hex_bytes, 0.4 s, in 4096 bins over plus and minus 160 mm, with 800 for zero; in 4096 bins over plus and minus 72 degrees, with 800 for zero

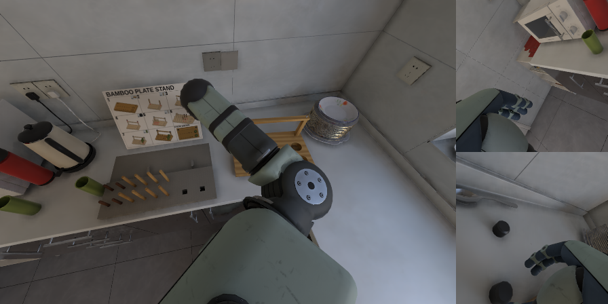R -27 634 578, 0 100 -1, 79 0 62, 47, tips 13 9 104, 20 69 105, 6 69 105, -8 34 55. L -569 347 -171, 0 100 0, 99 1 -12, 81, tips 13 10 103, 18 -89 104, 3 -89 105, -11 -90 102. Base. Head -48 56. Camera 1501, 0 84 55, 100 0 0

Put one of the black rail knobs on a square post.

7FF7FD8438007FA7FF69B8008008008008008008008008008008008008038057FD800800800000800800800800800800800800800800800800800800800800800
